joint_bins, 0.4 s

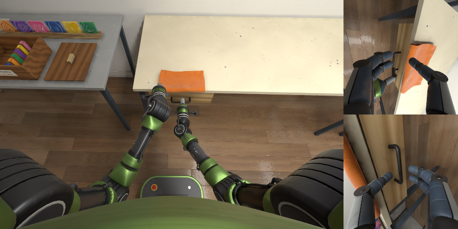R joints -29 -2 75 -112 -33 -63, 591 -62 748, 73 -3 -68, -68 1 -73, 34, tips 0 -26 145, 12 25 147, -12 26 147. L joints -28 -3 110 -41 -48 -138, 566 60 887, 50 2 -87, 87 4 50, 34, tips 0 26 145, 12 -25 146, -12 -25 147. Torso joints 617. Base. Head 0 63. Camera 96 0 1602, 45 0 -89, 0 -100 0

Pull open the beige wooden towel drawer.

127 130 124 124 126 134 70 128 128 128 128 128 128 128 128 128 128 128 128 128 128 128 70 128 128 128 128 128 128 128 128 128 128 128 128 128 128 128
